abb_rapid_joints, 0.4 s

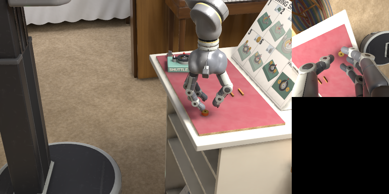R joints -8 94 -77 82 -59 -90 -34, 595 -344 67, 4 -1 -100, -96 27 -4, 36, tips 0 -31 176, 30 10 178, 0 29 178, -30 10 178. Torso joints 909. Base. Camera 386 -1414 717, 2 86 -51, 100 -2 -1
MoveAbsJ [-8.2,94.0,-76.6,82.5,-58.9,-89.5,-33.8], vmax, fine, tool0;
g_MoveTo 36.4;
Set_thumb [0.0,-30.7,175.8];
Set_index [30.3,10.3,177.7];
Set_middle [0.0,29.0,177.8];
Set_ring [-30.3,9.9,177.8];
Set_torso [909.2];
Set_base [0.0,0.0,0.0];

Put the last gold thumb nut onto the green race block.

MoveAbsJ [-7.5,96.3,-75.1,80.7,-58.2,-87.2,-34.3], vmax, fine, tool0;
Set_thumb [0.0,-30.4,175.7];
Set_index [30.3,10.7,177.8];
Set_middle [0.0,28.9,177.9];
Set_ring [-30.3,10.0,177.7];
Set_base [-0.2,0.0,0.0];
